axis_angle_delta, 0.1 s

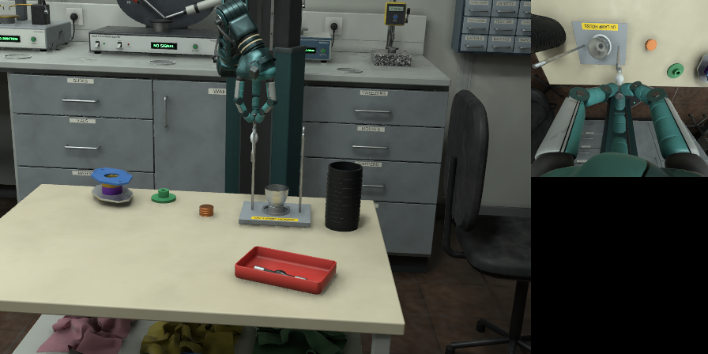R 426 258 242, 0 -1 -100, -8 -100 1, 5, tips 0 -11 151, 9 5 151, -10 6 151. Base. Camera 1868 1031 602, -85 -44 -30, -46 89 3

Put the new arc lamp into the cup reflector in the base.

position: 0.9 4.6 1.5; rotation: 0.94 -0.33 -0.05 0.3; gripper: 2.2; thumb: 0.0 2.3 -1.5; index: -2.9 -1.7 -2.4; middle: 2.9 -1.7 -2.4
base: 0.0 0.0 0.0
